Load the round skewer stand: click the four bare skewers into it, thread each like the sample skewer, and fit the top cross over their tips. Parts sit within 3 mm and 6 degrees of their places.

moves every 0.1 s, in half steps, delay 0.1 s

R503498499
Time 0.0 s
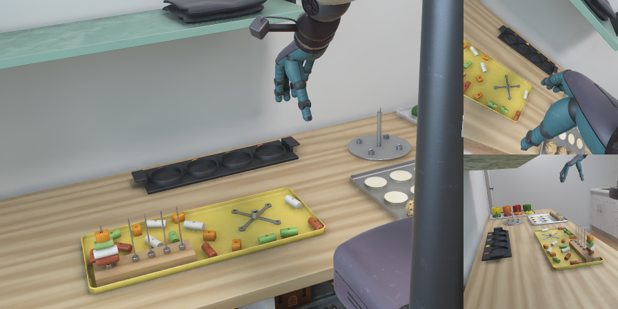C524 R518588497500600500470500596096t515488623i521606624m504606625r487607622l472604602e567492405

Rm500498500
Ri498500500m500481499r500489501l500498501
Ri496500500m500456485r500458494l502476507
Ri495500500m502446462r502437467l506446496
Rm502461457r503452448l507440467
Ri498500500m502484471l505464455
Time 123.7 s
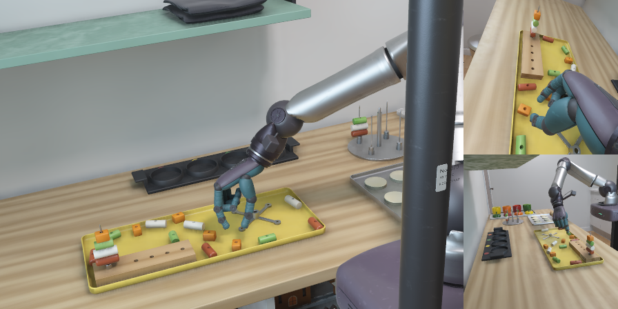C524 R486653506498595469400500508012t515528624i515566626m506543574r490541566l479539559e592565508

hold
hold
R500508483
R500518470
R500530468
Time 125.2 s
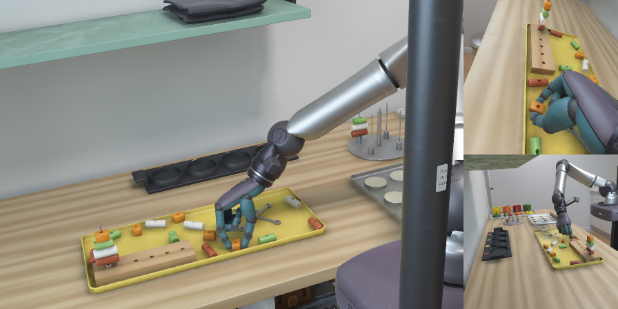C524 R485662502497595469400500508007t515530624i515562626m506543574r490541566l479539559e589567510

Rt500503499i501495498
Rt500504499m500500497r500500498l500500498
Rr500500497
Rm500500497r500500497l500500497
Rt501505499m500500497r500500497l500501498
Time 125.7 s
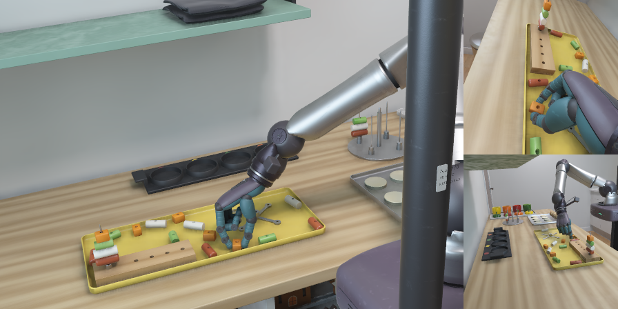C524 R485662502497595469400500508006t515530624i516560625m506544571r490540563l479539557e589567510

Rr500501498
hold
hold
R502474501
R504448506500504500500
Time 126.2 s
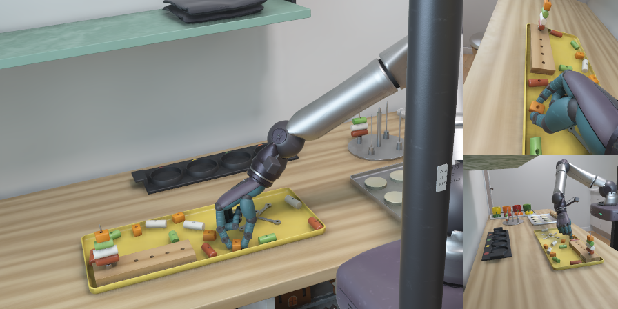C524 R485662502497595469400500508006t515531624i516560625m506544569r490541561l478540555e589567510

R515422530500514500500
R529414558497528501500
R542422586496540501500
R553436605496548501500
R561450612496550501500
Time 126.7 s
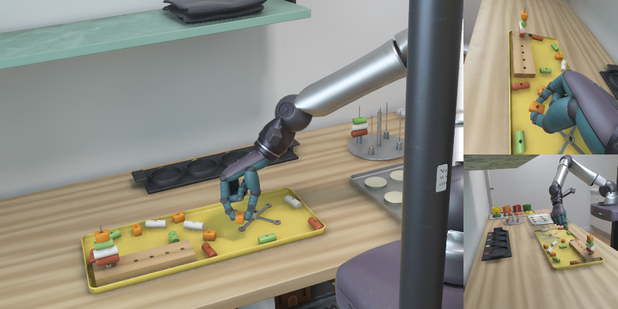C524 R489648511493595469403500523006t515531624i516560625m506544569r490541561l478540555e595560504

R569458614497552501500
R575462614499554502500
R579466614500554500500e536470455
R586466614500554500500
R590468615500554500500
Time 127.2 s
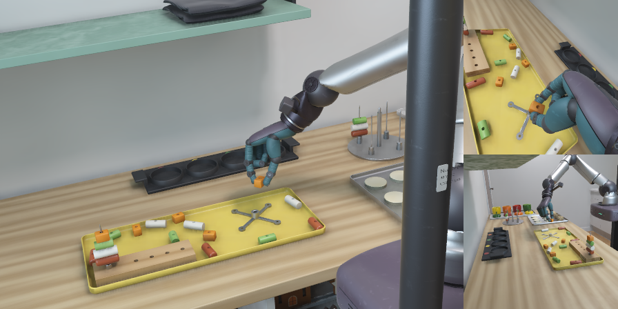C524 R502641533481594472416500555006t515531624i516560625m506544569r490541561l478540555e603553495

R595468617500554500500
R598468616502552501500
R600468617503550499500
R600468617501548498500
R600468617501544498500
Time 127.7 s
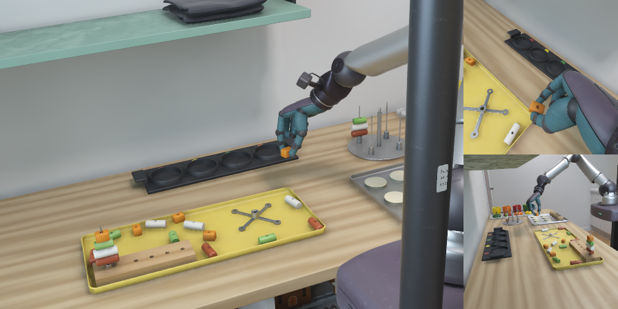C524 R520635556473594480440500580006t515531624i516560625m506544569r490541561l478540555e607549488

R600468615501542498500
R600468615503538499500
R600468615503534499500
R600470615501530498500
R602472617501528498500
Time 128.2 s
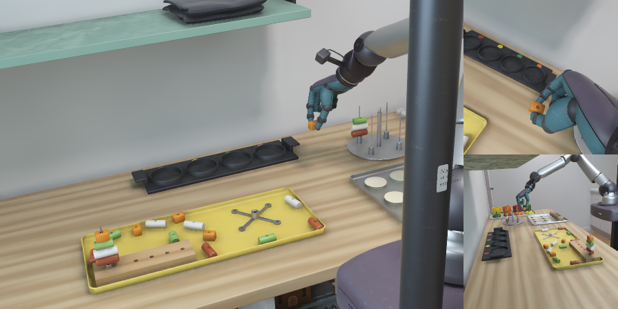C524 R537629577469594487461500592006t515531624i516560625m506544569r490541561l478540555e607548487

R602474615501526498500e503538539
R602474615501522498500e503548546
R600476615501518498500e503560552
R600482617501514498500
R598494614503510497500
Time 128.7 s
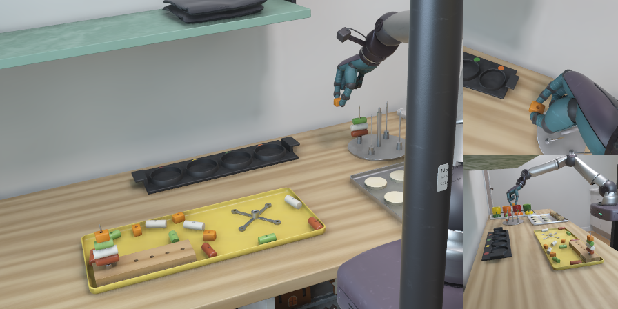C524 R559624602469595492478500598006t515531624i516560625m506544569r490541561l478540555e607555495

R593508606
R571528582
R548544552
R525538525
hold
